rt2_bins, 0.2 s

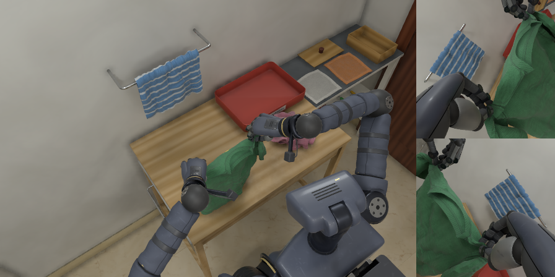R 424 -61 1159, 33 1 -94, 77 58 27, 0, tips 14 45 122, 20 59 125, 3 59 125, -13 53 122, -28 54 109. L 429 173 1141, 33 0 -95, -77 58 -27, 0, tips 17 -45 122, 22 -57 126, 5 -53 125, -13 -49 122, -28 -51 109. Base. Camera -82 372 2099, 52 -26 -81, -54 -84 -8

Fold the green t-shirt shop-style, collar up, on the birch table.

0 125 128 143 128 124 129 255 128 128 128 128 128 128 128 128 128 128 128 128 128 128 128 124 130 143 128 125 128 255 128 128 128 128 128 128 128 128 128 128 128 128 128 128 128 128 128 128
